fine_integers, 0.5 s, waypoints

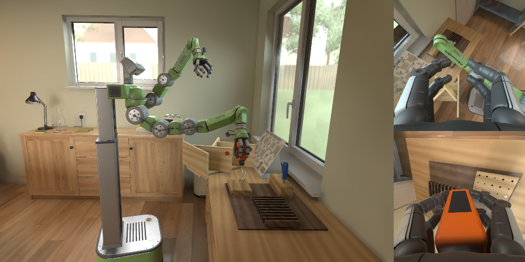R 637 -498 969, -10 -41 -91, 8 91 -41, 35, tips 18 -25 145, 18 26 145, -18 26 146, -18 -24 145. L 499 -224 1424, 17 -62 -77, -97 -26 0, 30, tips 18 22 147, 18 -23 147, -18 -23 146, -18 23 146. Base. Camera 74 -1603 1362, 26 94 -20, 97 -26 1
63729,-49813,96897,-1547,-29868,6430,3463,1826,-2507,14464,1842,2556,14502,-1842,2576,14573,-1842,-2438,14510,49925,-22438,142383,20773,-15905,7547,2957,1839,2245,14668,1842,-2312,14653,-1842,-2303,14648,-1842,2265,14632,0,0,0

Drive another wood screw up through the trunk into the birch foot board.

68289,-40423,95244,-1421,-31236,1042,1977,1856,976,12841,2042,-2547,11202,-1642,-2527,11373,-1642,2559,11211,49894,-22420,142385,20770,-15907,7549,3024,1839,2269,14675,1842,-2386,14658,-1842,-2352,14700,-1842,2212,14650,-10,7,2
